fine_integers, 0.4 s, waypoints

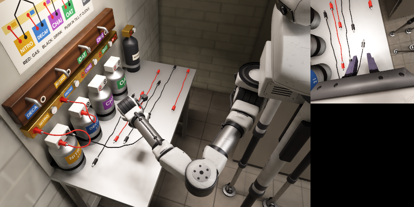R 665 68 147, 0 -40 -92, -100 1 -1, 28. Base. Camera 357 671 987, 25 -64 -73, -95 -32 -4
66508,6814,14733,19857,-20131,4205,2764,0,0,0

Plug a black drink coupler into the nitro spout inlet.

66563,2923,5449,16070,-22815,3429,2764,-9,-3,0
